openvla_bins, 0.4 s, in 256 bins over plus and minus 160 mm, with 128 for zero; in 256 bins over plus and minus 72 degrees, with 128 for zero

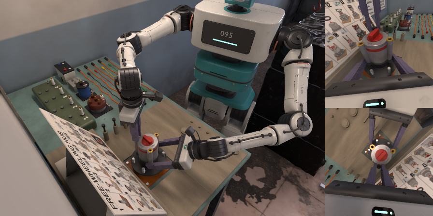R -96 103 796, 0 73 68, -21 66 -72, 16. L -33 185 847, -83 20 51, 28 -65 70, 95. Base. Camera 1602, 1 -73 -68

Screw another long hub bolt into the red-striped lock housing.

128 127 127 128 128 128 60 128 128 128 128 128 128 171 128 128 128
